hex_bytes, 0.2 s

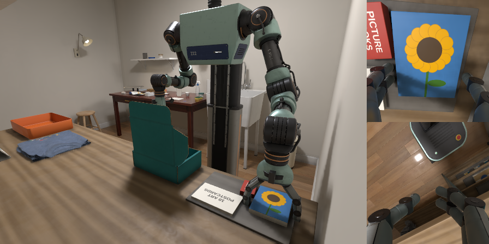R -137 330 1101, 0 100 0, 40 0 -92, 26, tips 0 -22 145, 12 21 147, -12 21 147. L 242 406 472, 1 100 0, 82 -1 -57, 116, tips 0 67 145, 12 -66 147, -12 -66 147. Base. Camera 1230, -1 29 96, 100 2 0

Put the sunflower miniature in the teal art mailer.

800800800800800800CB88008008008008008008008008008008008008008008002A38007AF7FE800845801800844801800800800
